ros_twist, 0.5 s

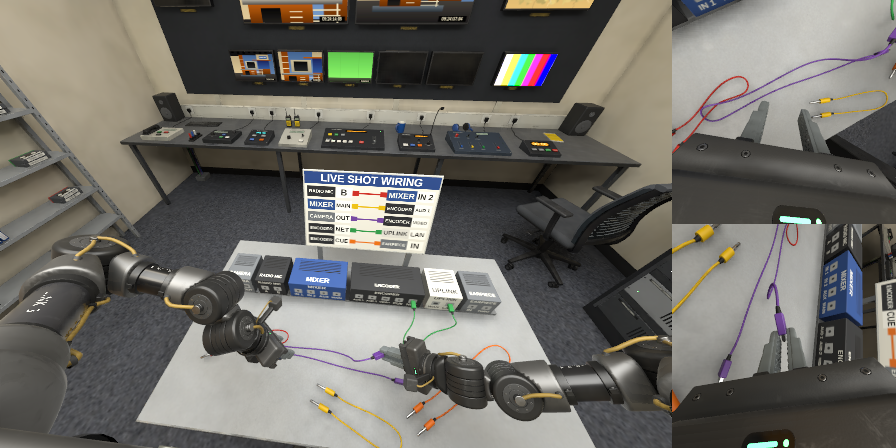R 366 -112 112, 39 66 -64, 64 30 71, 10. L 343 166 156, 22 -30 -93, -64 -77 9, 42. Base. Camera 133 7 799, 74 7 -67, 9 -100 0

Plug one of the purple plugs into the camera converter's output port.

right_twist: {linear: {x: 0.008, y: 0.084, z: 0.025}, angular: {x: 0.55, y: -0.76, z: 0.66}}
right_gripper: {position: 0.000}
left_twist: {linear: {x: -0.020, y: -0.245, z: 0.030}, angular: {x: -0.07, y: 0.09, z: -0.01}}
left_gripper: {position: 0.042}
cmd_vel: {linear: {x: 0.000, y: 0.000}, angular: {z: 0.000}}
